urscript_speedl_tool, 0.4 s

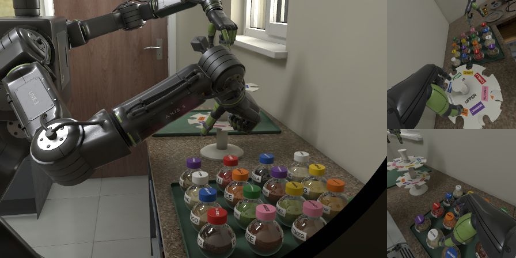R 68 256 854, -31 82 48, 84 1 54, 59, tips 15 -4 125, 15 97 125, 6 44 74, -10 40 66, -21 39 59. L 84 145 1342, -2 100 -3, -55 2 84, 46, tips 15 -5 124, 15 -89 125, 7 -44 68, -10 -40 61, -22 -39 55. Base. Camera 489, 0 29 96, 100 0 0

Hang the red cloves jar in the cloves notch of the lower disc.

speedl(in_tool([-0.185, -0.115, 0.025, -0.04, 0.01, 0.05]), a=5) # right
rq_move(97) # right
set_thumb([0.000, 0.000, 0.000]) # right
set_index([0.000, 0.000, 0.000]) # right
set_middle([0.000, 0.000, 0.000]) # right
set_ring([0.000, 0.000, 0.000]) # right
set_little([0.000, 0.000, 0.000]) # right
speedl(in_tool([-0.032, 0.210, -0.003, 0.05, 0.30, -0.28]), a=5) # left
rq_move(129) # left
set_thumb([0.000, 0.000, 0.000]) # left
set_index([0.000, 0.000, 0.000]) # left
set_middle([0.000, 0.000, 0.007]) # left
set_ring([0.000, 0.000, 0.003]) # left
set_little([-0.001, 0.000, 0.004]) # left
set_base([0.000, 0.000, 0.000])
